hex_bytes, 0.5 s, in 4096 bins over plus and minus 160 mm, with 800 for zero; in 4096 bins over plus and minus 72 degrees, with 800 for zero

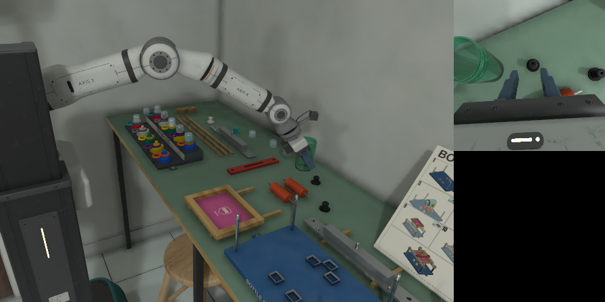R 287 553 1034, 55 83 10, 18 0 -98, 38. Base. Camera 631, 2 45 89, 100 -3 0

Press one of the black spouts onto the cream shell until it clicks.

80E83E94B7EF82180EA7C800800800
